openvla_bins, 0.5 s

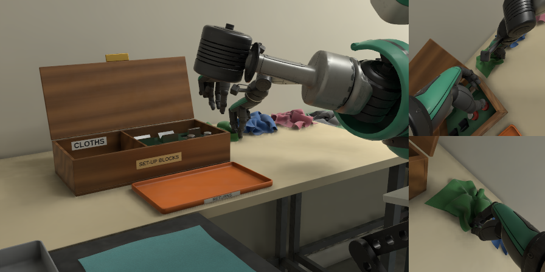R 115 -11 1545, 1 96 27, -57 -22 79, 0, tips 15 40 125, 25 50 125, 7 49 126, -10 41 57, -21 40 52. L 42 -84 1326, 2 96 28, 31 26 -91, 40, tips 15 -19 124, 24 -74 125, 6 -74 125, -10 -40 66, -22 -39 59. Base. Camera 434, -1 -96 -27

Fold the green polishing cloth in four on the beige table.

163 121 105 127 130 127 0 128 128 128 128 128 128 128 128 128 128 129 127 128 128 128 128 128 128 128 128 128 106 128 128 128 128 128 128 128 128 128 128 128 128 128 128 128 128 128 128
